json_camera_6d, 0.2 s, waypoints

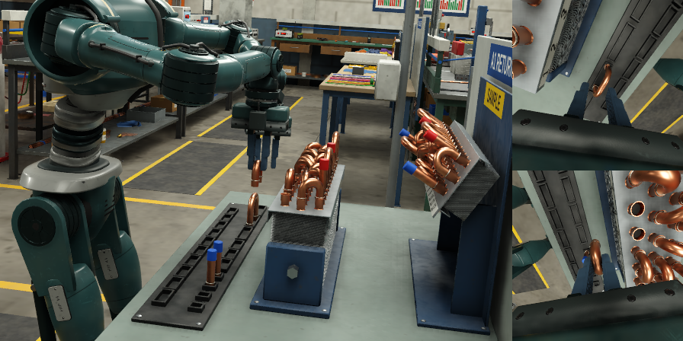R 3 -14 1510, -6 97 21, 98 10 -15, 15. L 23 -19 1836, -7 98 21, -99 -5 -10, 29. Base. Camera 536, 6 -98 -21
{"right": {"position": [0.003, -0.014, 1.510], "rotation": [0.167, -0.202, 0.965, 0.984, 0.096, -0.150], "gripper": 0.015}, "left": {"position": [0.023, -0.019, 1.836], "rotation": [0.084, 0.212, -0.974, -0.994, -0.047, -0.096], "gripper": 0.029}, "base": [0.000, 0.000, 0.000]}

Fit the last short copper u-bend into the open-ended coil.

{"right": {"position": [0.074, -0.039, 1.527], "rotation": [0.166, -0.196, 0.967, 0.985, 0.087, -0.151], "gripper": 0.000}, "left": {"position": [-0.001, 0.025, 1.875], "rotation": [-0.152, 0.197, -0.969, -0.986, -0.097, 0.135], "gripper": 0.029}, "base": [0.000, 0.000, 0.000]}
